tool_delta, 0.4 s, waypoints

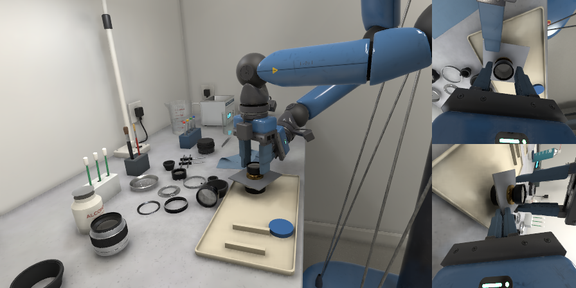R 94 287 607, -64 44 -63, -31 -90 -31, 7. L 79 258 553, 0 100 0, 67 0 -75, 49. Base. Camera 330, -2 33 94, 100 7 0

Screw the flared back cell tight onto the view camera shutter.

R500498499502500500493 L500500501499501391500 B501500500
